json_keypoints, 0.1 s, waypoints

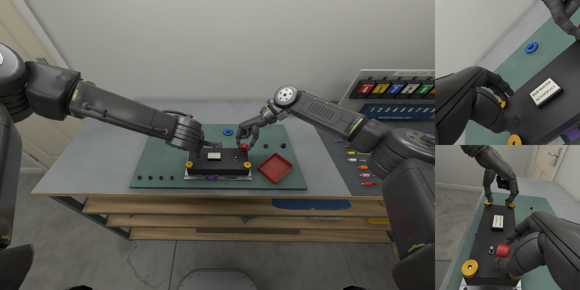R 510 -91 125, -50 18 -85, 34 94 -1, 11, tips 13 22 104, 14 53 105, 5 38 52, -9 35 47, -18 35 43. L 494 62 121, 0 0 -100, -100 1 0, 33, tips 13 -17 105, 20 -62 105, 5 -62 105, -8 -34 56, -18 -33 50. Base. Head 0 49. Camera 133 0 561, 66 0 -75, 0 -100 0
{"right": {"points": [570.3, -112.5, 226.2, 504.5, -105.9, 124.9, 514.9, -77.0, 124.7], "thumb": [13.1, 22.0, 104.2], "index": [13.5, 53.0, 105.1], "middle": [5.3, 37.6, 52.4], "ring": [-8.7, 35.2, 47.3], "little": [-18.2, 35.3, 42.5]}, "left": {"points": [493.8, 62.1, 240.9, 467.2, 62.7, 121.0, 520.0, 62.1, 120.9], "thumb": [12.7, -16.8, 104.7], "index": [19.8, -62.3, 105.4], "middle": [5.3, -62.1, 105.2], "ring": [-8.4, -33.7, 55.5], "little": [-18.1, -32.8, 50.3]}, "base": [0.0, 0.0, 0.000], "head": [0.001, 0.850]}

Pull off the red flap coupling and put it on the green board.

{"right": {"points": [565.7, -114.9, 236.5, 515.8, -108.7, 127.1, 522.5, -89.8, 126.9], "thumb": [13.7, 33.4, 101.4], "index": [14.8, 43.4, 102.2], "middle": [5.2, 37.7, 53.2], "ring": [-8.0, 34.5, 48.1], "little": [-17.6, 34.4, 43.1]}, "left": {"points": [494.3, 62.1, 241.1, 467.6, 62.1, 121.1, 520.5, 62.1, 121.0], "thumb": [12.8, -16.3, 103.9], "index": [19.8, -62.2, 106.1], "middle": [5.3, -61.8, 105.1], "ring": [-8.4, -34.5, 55.4], "little": [-17.3, -32.7, 50.3]}, "head": [-0.015, 0.850]}
